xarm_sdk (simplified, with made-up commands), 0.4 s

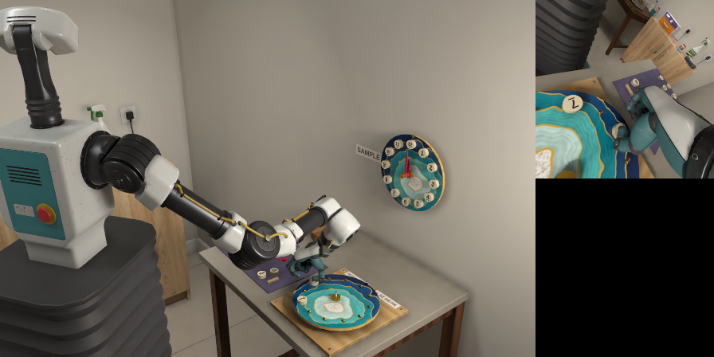R 380 -456 842, 1 -1 -100, 10 99 -1, 21, tips 17 22 105, 17 73 107, 7 44 74, -10 41 65, -21 39 59. Base. Camera -820 -798 1729, 85 32 -41, 34 -94 -4
arm.set_servo_cartesian([380.2, -456.5, 842.4, -179.5, 0.5, 174.0])
arm.set_gripper_position(186)
arm.move_thumb(16.8, 22.4, 104.5)
arm.move_index(16.7, 73.2, 107.3)
arm.move_middle(6.6, 43.6, 73.9)
arm.move_ring(-10.0, 41.1, 65.4)
arm.move_little(-21.0, 38.9, 59.2)
base.move(0.0, 0.0, 0.0)

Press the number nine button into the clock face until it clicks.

arm.set_servo_cartesian([378.2, -453.5, 827.5, -180.3, 0.2, 174.1])
arm.set_gripper_position(207)
arm.move_thumb(15.9, 19.3, 108.0)
arm.move_index(16.8, 73.0, 107.3)
arm.move_middle(6.6, 43.6, 74.0)
arm.move_ring(-10.0, 40.1, 66.0)
arm.move_little(-21.0, 39.1, 58.9)
base.move(0.1, 0.2, 0.0)
